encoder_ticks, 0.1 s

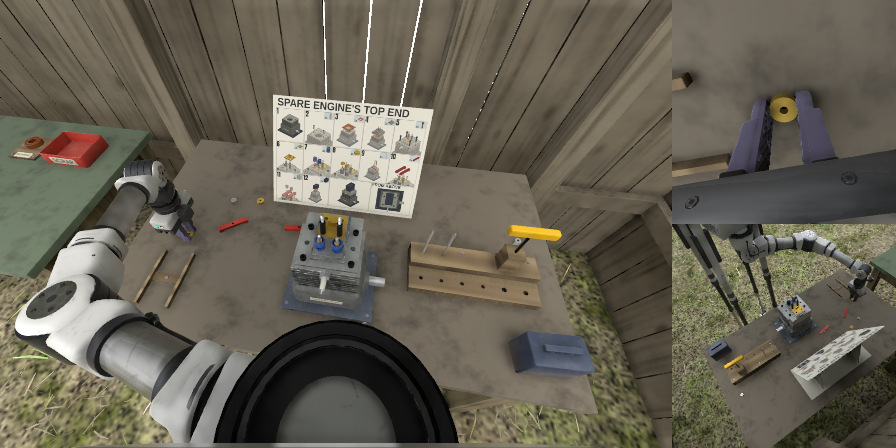R joints -75 79 99 65 96 78 107, 707 415 12, 0 -1 -100, 99 -15 0, 20. Torso joints 663. Base. Head 0 54. Camera 243 0 695, 59 0 -81, 0 -100 0
1197,2945,3172,2783,3138,2931,3271,20,663,0,0,2048,2048,2663

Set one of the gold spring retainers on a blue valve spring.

1195,2951,3169,2790,3135,2937,3268,0,663,0,0,2048,2048,2663
